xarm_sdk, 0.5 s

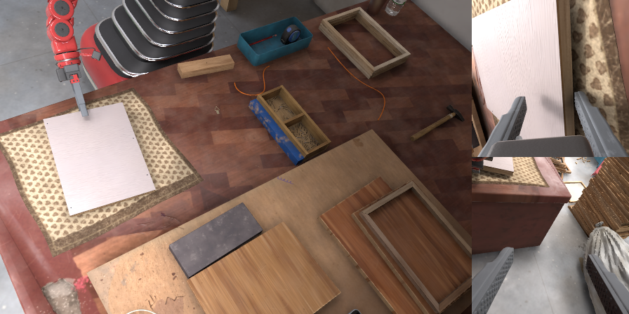R 455 -46 199, 49 68 -55, 87 -40 28, 80. L 427 381 41, 11 73 -67, -10 -67 -74, 53. Camera 624 1158 1042, -43 -36 -83, -81 55 19
right.set_servo_cartesian([454.7, -46.3, 198.9, 152.7, -51.7, 87.7])
right.set_gripper_position(850)
left.set_servo_cartesian([427.4, 381.3, 40.9, -132.2, 0.0, -8.5])
left.set_gripper_position(563)

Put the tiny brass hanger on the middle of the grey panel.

right.set_servo_cartesian([454.6, -46.2, 199.0, 152.7, -51.7, 87.7])
left.set_servo_cartesian([425.2, 374.2, 47.2, -134.8, 0.0, -8.4])
left.set_gripper_position(592)
